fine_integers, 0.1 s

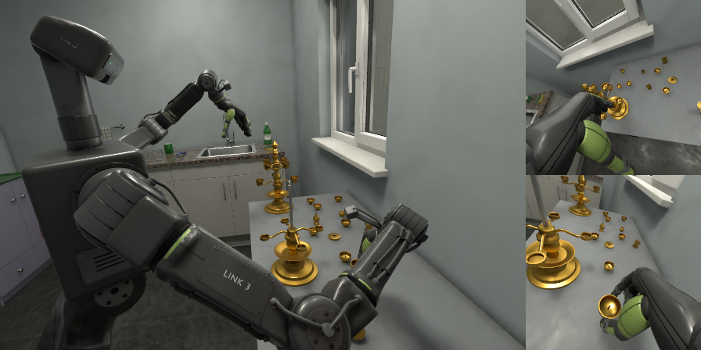R 543 -287 129, -19 28 -94, 84 55 -1, 23, tips 15 19 124, 15 70 125, 7 44 63, -10 42 56, -22 42 51. L 528 255 449, -10 -3 -100, -100 -3 10, 96, tips 15 12 123, 21 -106 124, 4 -106 125, -13 -107 122, -28 -104 102. Base. Camera 5 -625 572, 56 78 -28, 80 -60 -8
54285,-28695,12887,-13472,-24812,-2223,2344,1454,1889,12436,1486,7024,12517,664,4442,6283,-964,4216,5617,-2197,4217,5084,52824,25467,44917,21877,-21302,-737,9600,1509,1199,12309,2108,-10565,12424,399,-10619,12530,-1252,-10690,12154,-2811,-10440,10220,0,0,0

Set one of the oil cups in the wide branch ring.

56244,-24055,15060,-13468,-24819,-2263,793,1561,3211,12232,1626,5807,12273,666,4446,6277,-972,4231,5609,-2136,4139,5141,52828,25493,44913,21881,-21307,-730,9600,1509,1199,12309,2108,-10564,12424,399,-10618,12530,-1252,-10690,12154,-2811,-10440,10220,-6,-9,-2
